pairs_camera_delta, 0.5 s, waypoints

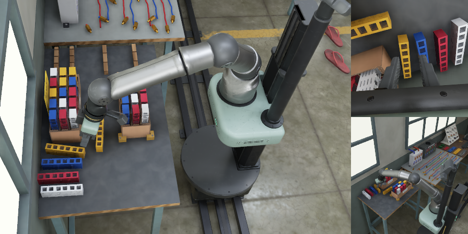R -289 68 1336, -36 62 69, -5 73 -68, 31. Base. Camera 2093, 9 -57 -81

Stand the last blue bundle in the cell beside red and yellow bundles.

position x=-32 y=+62 z=+22 rotation rx=+8.2 ry=-12.1 rz=-0.4 | base forward=+0 left=+0 turn_left=+0.0
